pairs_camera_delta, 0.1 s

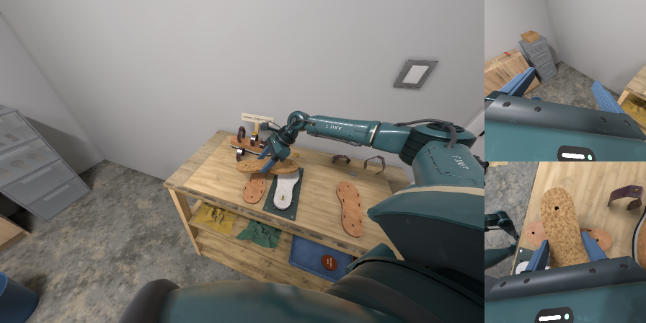R 79 10 638, -52 67 53, -8 -65 75, 62. L -536 25 111, -51 -30 81, 84 5 54, 110. Base. Head -26 40. Camera 1325, 0 -77 -64

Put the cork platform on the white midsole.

R: position x=+14 y=+5 z=-6 rotation rx=-0.1 ry=-7.5 rz=-6.6 grip=-10 | L: position x=+0 y=+0 z=+0 | base forward=+0 left=+0 turn_left=+0.0
